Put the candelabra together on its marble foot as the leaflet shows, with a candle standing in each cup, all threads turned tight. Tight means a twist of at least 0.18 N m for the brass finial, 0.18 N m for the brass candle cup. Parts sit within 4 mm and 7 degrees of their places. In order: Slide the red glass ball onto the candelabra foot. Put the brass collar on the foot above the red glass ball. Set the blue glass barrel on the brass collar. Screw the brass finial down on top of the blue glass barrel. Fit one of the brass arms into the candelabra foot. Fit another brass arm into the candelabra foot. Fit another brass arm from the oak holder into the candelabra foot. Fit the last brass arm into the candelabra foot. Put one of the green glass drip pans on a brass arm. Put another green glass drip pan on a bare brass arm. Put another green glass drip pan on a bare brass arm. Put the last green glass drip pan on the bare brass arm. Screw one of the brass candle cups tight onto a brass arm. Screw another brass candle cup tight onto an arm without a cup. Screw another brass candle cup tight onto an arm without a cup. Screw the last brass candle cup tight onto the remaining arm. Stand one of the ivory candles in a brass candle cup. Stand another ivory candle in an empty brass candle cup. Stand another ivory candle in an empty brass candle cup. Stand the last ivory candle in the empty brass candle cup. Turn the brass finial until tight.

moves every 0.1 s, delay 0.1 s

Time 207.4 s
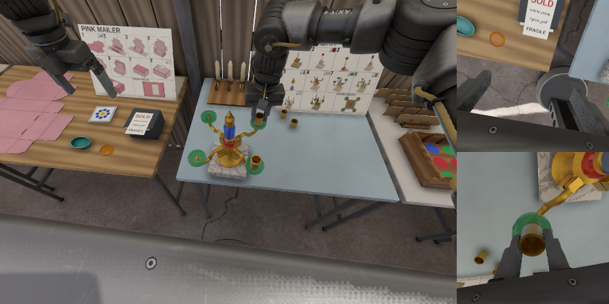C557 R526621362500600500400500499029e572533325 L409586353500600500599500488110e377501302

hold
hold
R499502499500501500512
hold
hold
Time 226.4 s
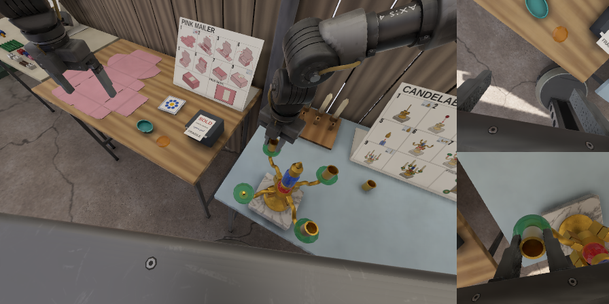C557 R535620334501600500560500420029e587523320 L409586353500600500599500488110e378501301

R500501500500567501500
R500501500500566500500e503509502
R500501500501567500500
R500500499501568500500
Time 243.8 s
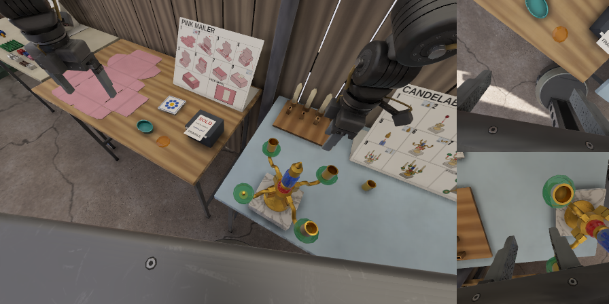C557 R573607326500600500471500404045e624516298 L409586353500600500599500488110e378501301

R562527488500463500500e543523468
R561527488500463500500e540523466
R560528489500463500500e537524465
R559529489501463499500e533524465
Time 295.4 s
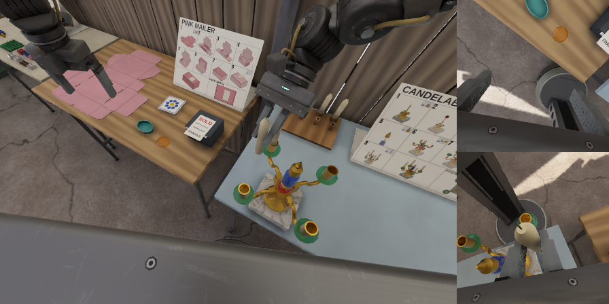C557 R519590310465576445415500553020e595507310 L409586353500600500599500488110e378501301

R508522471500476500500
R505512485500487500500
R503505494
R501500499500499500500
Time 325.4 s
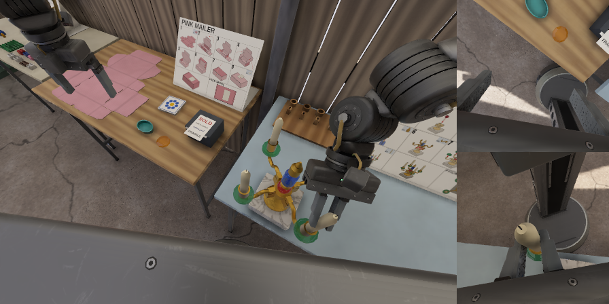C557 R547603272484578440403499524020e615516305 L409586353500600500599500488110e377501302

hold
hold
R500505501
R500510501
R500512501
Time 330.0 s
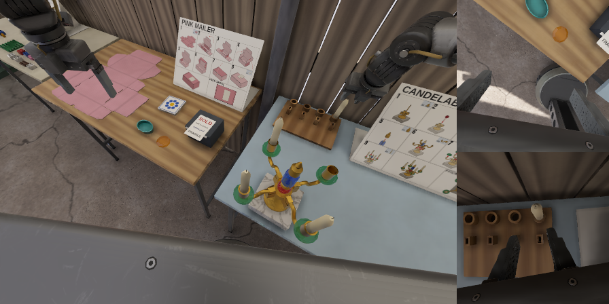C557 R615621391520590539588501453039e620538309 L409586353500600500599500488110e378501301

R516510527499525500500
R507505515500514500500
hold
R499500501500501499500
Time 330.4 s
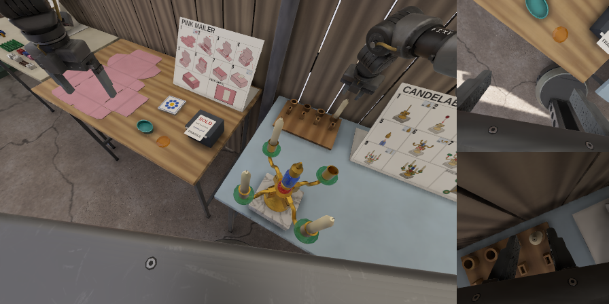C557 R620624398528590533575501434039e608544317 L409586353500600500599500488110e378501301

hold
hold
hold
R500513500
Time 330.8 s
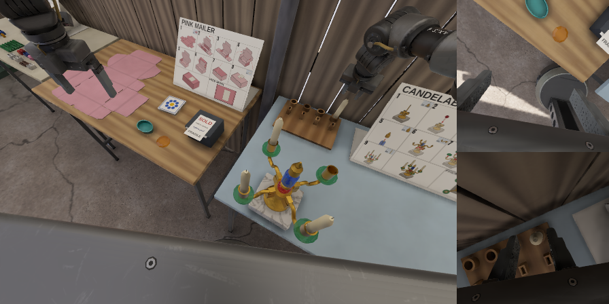C557 R620624398529590532575500434039e607544317 L409586353500600500599500488110e378501301

R500525499
R500535499
R501534500
R500534500
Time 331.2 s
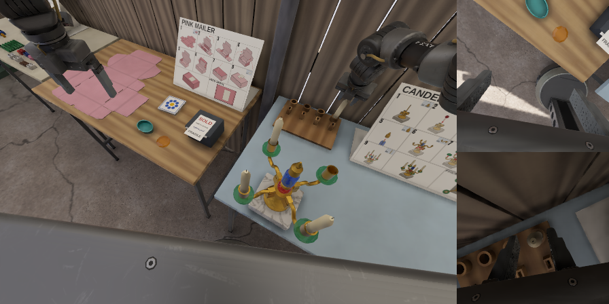C557 R620635398529590532575500434039e606551318 L409586353500600500599500488110e377501301

R500533500
R499525500
R500517500500500500461
R500508500
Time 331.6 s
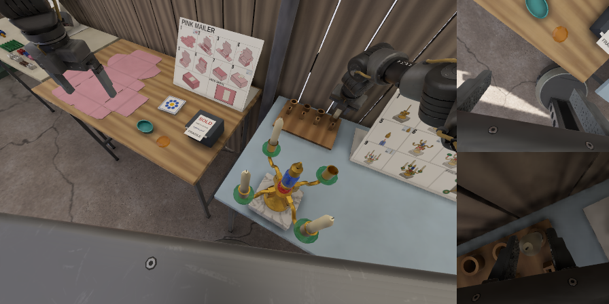C557 R619645398529590532575500434039e604559319 L409586353500600500599500488110e377501301

hold
hold
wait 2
R500498500
R500494500
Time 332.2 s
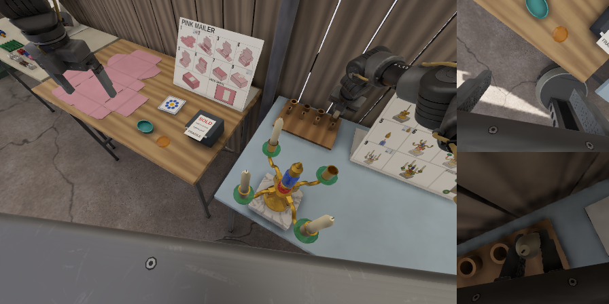C557 R619646398529590532575500434020e603559319 L409586353500600500599500488110e377501301

R500487500
R500479499
R500472499
R500467500
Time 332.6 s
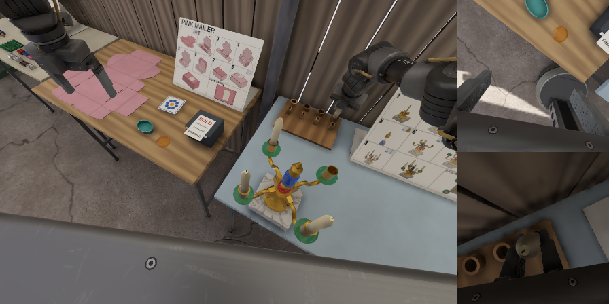C557 R620641398529590532575500434020e605554318 L409586353500600500599500488110e377501301

R500466500e503474498
R500470500
R500475500
R500485500
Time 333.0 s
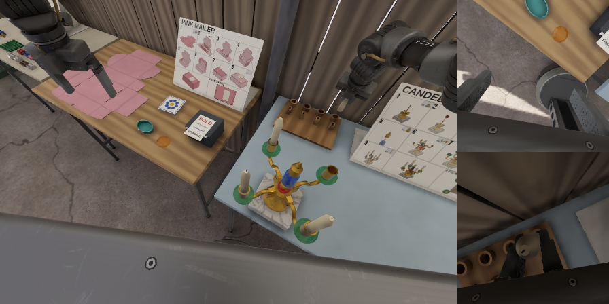C557 R620629398529590532575500434020e606546318 L409586353500600500599500488110e378501301

hold
hold
R500500500
hold
R496497494500503500500
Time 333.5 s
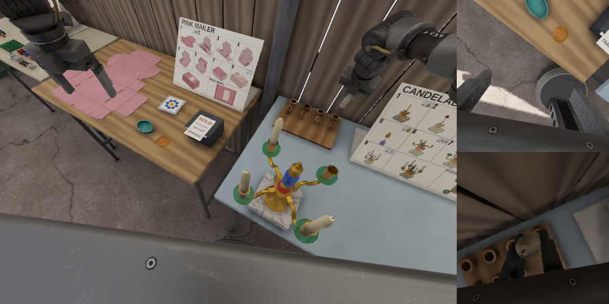C557 R620626398529590532575500434020e606545318 L409586353500600500599500488110e377501301

R489493484500507500500
R480488470500513500500
R471483456500518500500
R465480448500522500500e502472494
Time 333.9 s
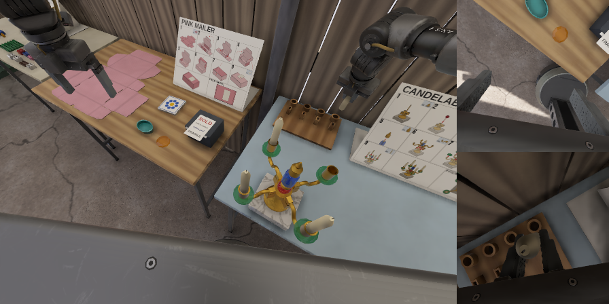C557 R613622388533590528564500423020e610540315 L409586353500600500599500488110e377501301

R462478445500524500500e489459497
R461479443499525500500e477452500
R461479442499526500500e469450500
R462479443499525500500e465451498
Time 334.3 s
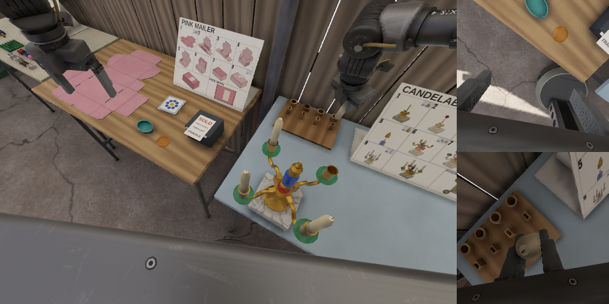C557 R599615367540590518538501407020e605524314 L409586353500600500599500488110e378501302

R463479443499526500500e465453495
R462479443499525501500e465459494
R461479443498525501500e469466493
R460479442498525501500e470467491
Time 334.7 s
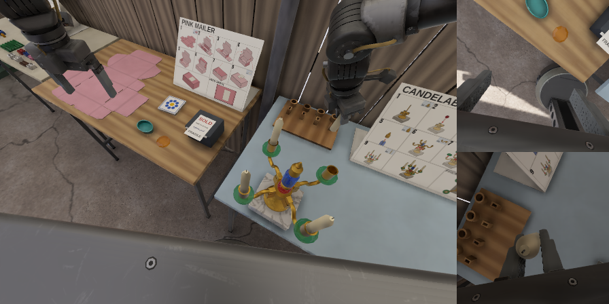C557 R584606346543590504506501400020e592508312 L409586353500600500599500488110e378501302

R461479443499526500500e473470490
R462479444499525500500e478475490
R462480445499524500500e480477488
R466483452499521501500e482478487
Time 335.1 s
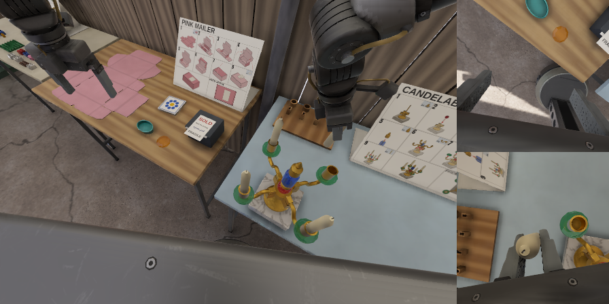C557 R570599325542590490475501403020e583498308 L409586353500600500599500488110e378501302

R474487463499517501500e486483489
R483491477499511501500e494490494
R492496489
R497499497
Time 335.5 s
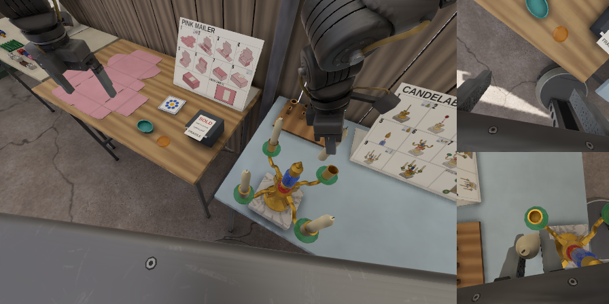C557 R563595315539590483459501409020e580493305 L409586353500600500599500488110e378501302

hold
hold
R509502495
R518505491
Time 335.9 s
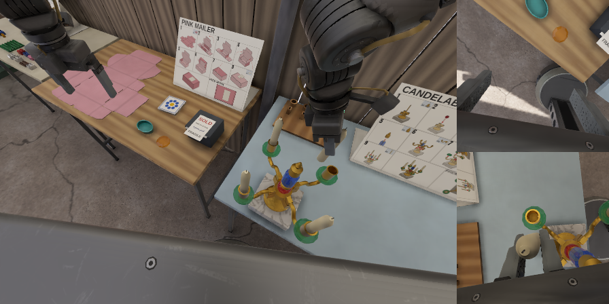C557 R563595314539590483459500409020e581493305 L409586353500600500599500488110e378501301

R524509489
R523512490
R516513493
R509513496
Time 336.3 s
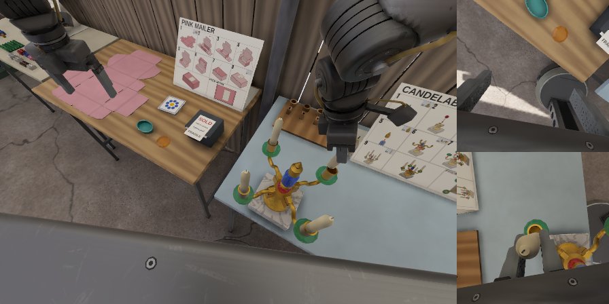C557 R571599310539590483459500409020e588496305 L409586353500600500599500488110e377501302

R503512499
R501511499
R500511500
R500512500
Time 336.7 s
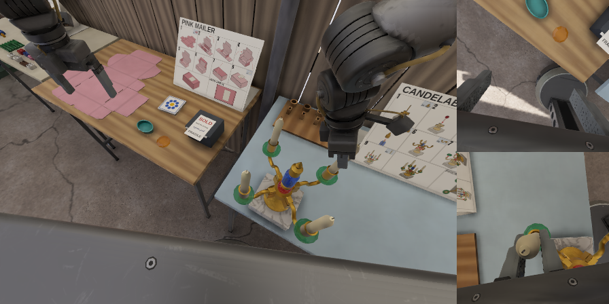C557 R572604310539590483459500409020e589499308 L409586353500600500599500488110e378501301

R499511500
R499509500
R499505499
hold
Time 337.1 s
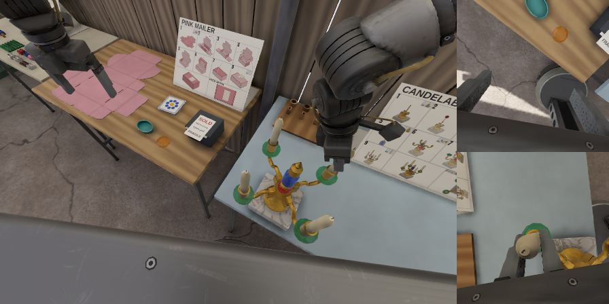C557 R572608310540590483459500409020e588502310 L409586353500600500599500488110e377501301

R499500500
R499500500
hold
R499500500500500500512
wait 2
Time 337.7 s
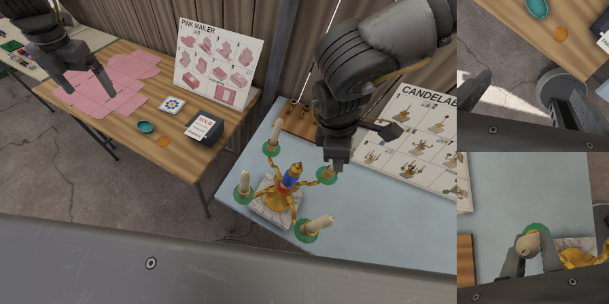C557 R572608310540590483459501409022e587502310 L409586353500600500599500488110e377501301

hold
R501496500
R501490500
R500482499e502484488
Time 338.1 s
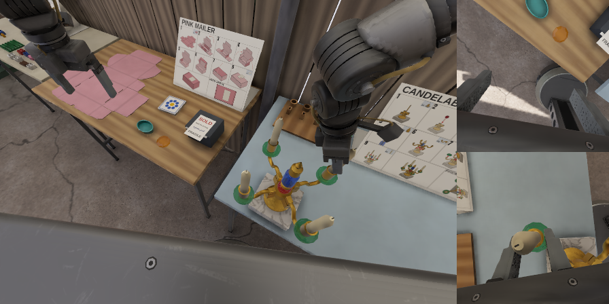C557 R572607310540590483459500409032e588501309 L409586353500600500599500488110e377501301

R500476499e502480485
R500471499e502477482
R500468500e503477481
R502465500502500505500e518475472
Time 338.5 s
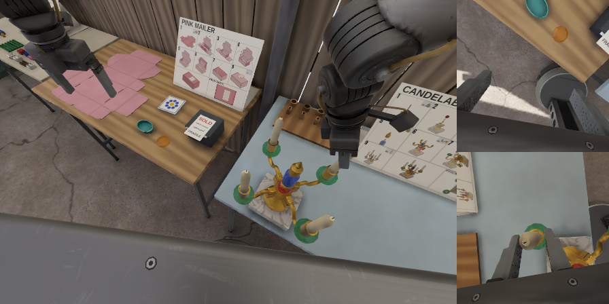C557 R572597310539590483459501409032e589493303 L409586353500600500599500488110e378501302

R505461500506500514500e545475456
R515464498509500522540
R530475495511500525540
R536489494510500523540
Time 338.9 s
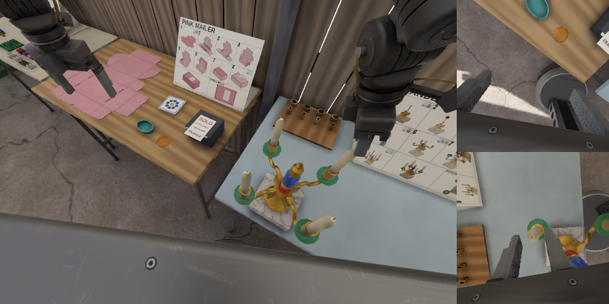C557 R575584310521597491459500409032e613487283 L409586353500600500599500488110e378501301

R530500496508500517540
R517503498504500511540
R506502500502500504540
R500500500500500501530
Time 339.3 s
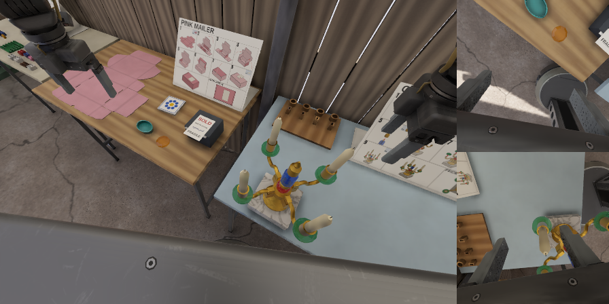C557 R584583308500600500459500409087e631496270 L409586353500600500599500488110e377501302

hold
hold
hold
hold
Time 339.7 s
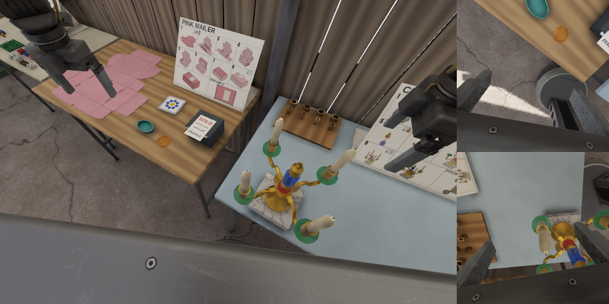C557 R585583308500600500459500409110e632496270 L409586353500600500599500488110e377501302

hold
hold
hold
hold
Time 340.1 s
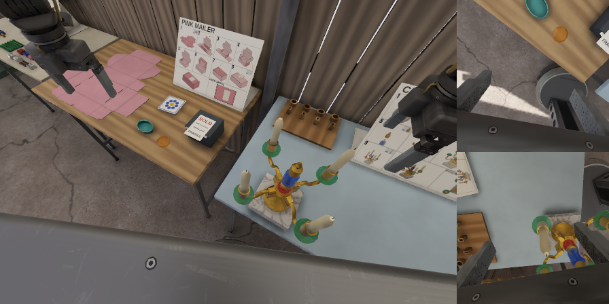C557 R585583308500600500459500409110e632495270 L409586353500600500599500488110e378501301

R501499500
hold
hold
hold
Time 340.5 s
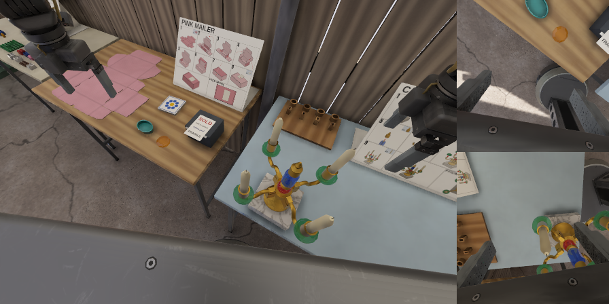C557 R585583308500600500459500409110e632495270 L409586353500600500599500488110e377501301

R496500499500487500460
R492500499500473500460e494495503
R487499499500457500460e490493506
R483498499500448500460e489493507
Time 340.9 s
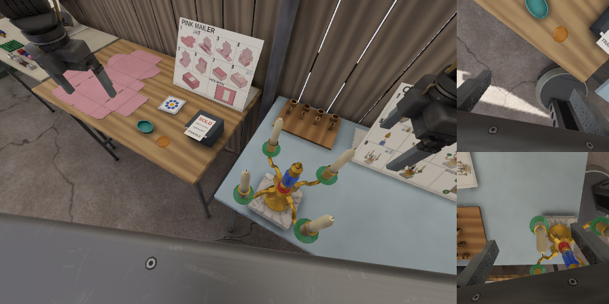C557 R583583308500600500480500402087e630494271 L409586353500600500599500488110e377501302

R481498498500442500464e489495509
R481499498501440500500e489495509
R482499498501441500500e489495510
R481499498500440500500e488495510
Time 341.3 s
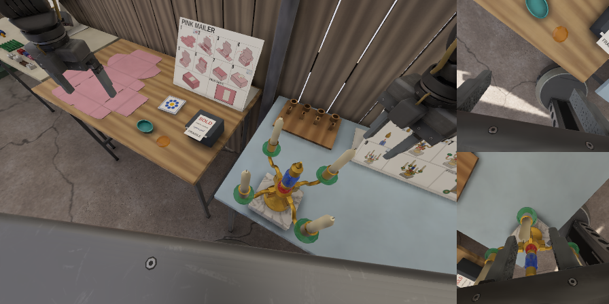C557 R576582307500600500553500415043e626492274 L409586353500600500599500488110e378501301

R481499497500441500500e488496510
R481499498500440500500e488496509
R481499498500440500500e488496510
R482499498500441500500e487496510
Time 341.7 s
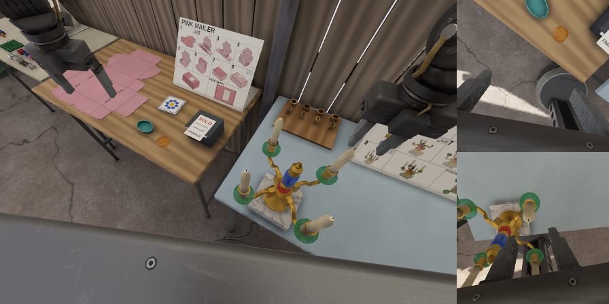C557 R569582307500600500598500478043e621490278 L409586353500600500599500488110e378501301

R482499498500441500500e488497510
R481499498500440500500e487497510
R481500498500440500500e487498510
R481500498500441500500e487497510
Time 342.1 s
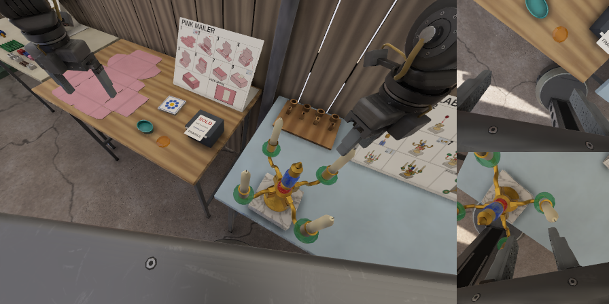C557 R562581306500600500584499554043e615489282 L409586353500600500599500488110e377501301

R481500498500440500500e487498510
R482501498499441500500e486498511
R482501498499440500500e486499511
R482501498500440500500e486499511
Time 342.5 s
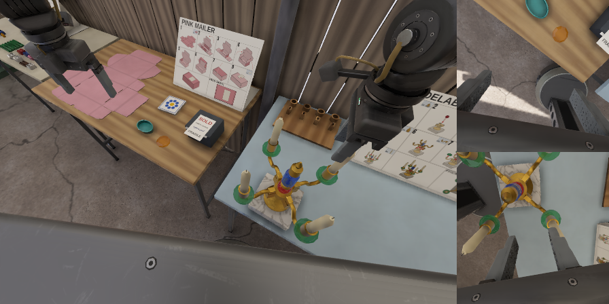C557 R555582305500600500522500598043e610488287 L409586353500600500599500488110e377501302

R481502498500440501500e486500511
R481503498500441500500e485500511
R482504498500441500500e484501512
R482505498500440500500e484502512
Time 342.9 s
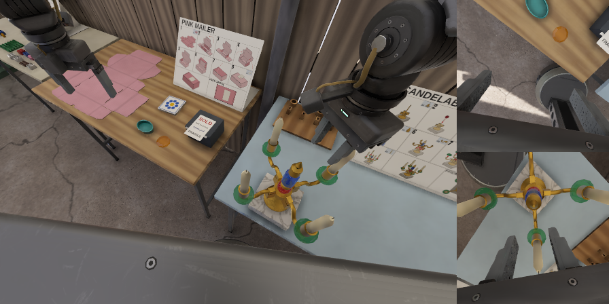C557 R548582304500600500446500584043e604488291 L409586353500600500599500488110e377501302

R484507498500442500500e485503513
R486509498500444500500e486505513
R491509499500453500500e490506512
R495509499500465500500e494506509
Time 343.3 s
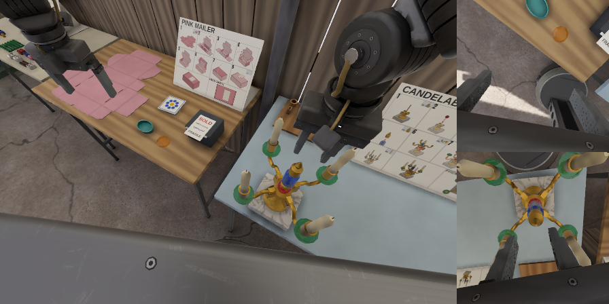C557 R542585304500600500403500524043e598490296 L409586353500600500599500488110e378501301

R498506500500481500500
hold
hold
hold
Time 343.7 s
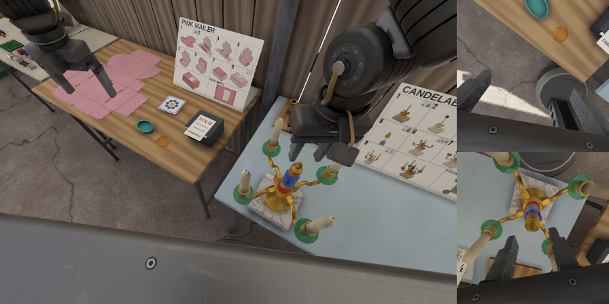C557 R541587304500600500400500500043e597491297 L409586353500600500599500488110e377501301

R501513500
R501527500
R501537500
R501536501e491523522
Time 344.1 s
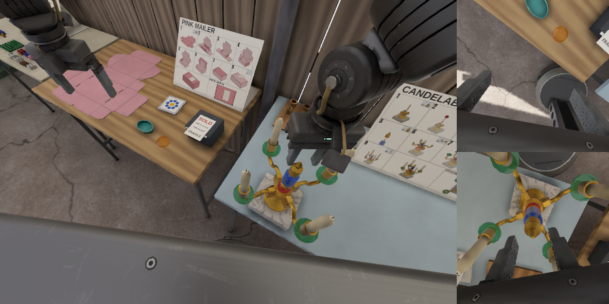C557 R541595304500600500400500501043e596496303 L409586353500600500599500488110e377501302

R500528500
R500517499500500500460
R500508499500500500460
R500503500500500500460
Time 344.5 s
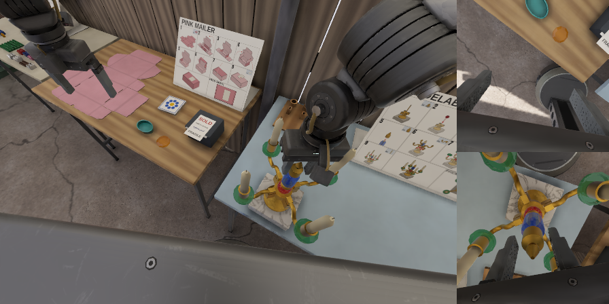C557 R541603304500600500400500500033e594502308 L409586353500600500599500488110e378501301

R500500500500500500467
hold
hold
R500500500500504500500
R500500500500523500500
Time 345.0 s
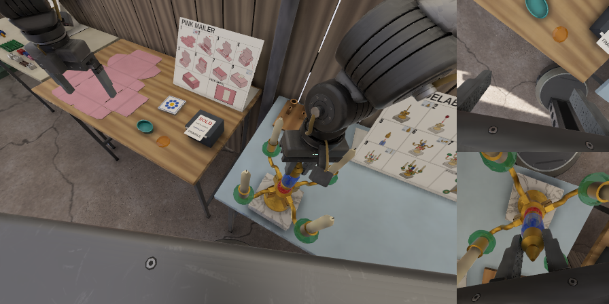C557 R541604304500600500400500501027e594502308 L409586353500600500599500488110e378501301

R500500500500545500500e499496498
R500500500500560500500
R500500500500564500500e498494497
R500500500500564500500
